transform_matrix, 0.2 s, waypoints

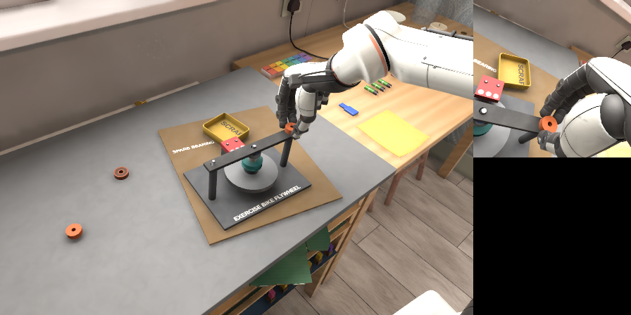R 573 40 141, 0 1 -100, 97 -23 0, 19, tips 21 48 176, 34 88 178, 9 90 177, -14 57 86, -30 57 78. Base. Camera 125 488 641, 59 -40 -70, -50 -86 7
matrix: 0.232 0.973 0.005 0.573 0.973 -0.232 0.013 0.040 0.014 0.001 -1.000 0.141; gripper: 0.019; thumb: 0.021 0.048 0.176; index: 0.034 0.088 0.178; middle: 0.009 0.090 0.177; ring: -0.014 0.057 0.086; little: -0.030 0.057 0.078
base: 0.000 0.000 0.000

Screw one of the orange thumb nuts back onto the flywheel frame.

matrix: 0.476 0.879 -0.001 0.572 0.879 -0.476 0.003 0.041 0.002 -0.002 -1.000 0.141; gripper: 0.004; thumb: 0.025 0.079 0.164; index: 0.031 0.071 0.172; middle: 0.008 0.075 0.171; ring: -0.014 0.058 0.082; little: -0.030 0.058 0.076
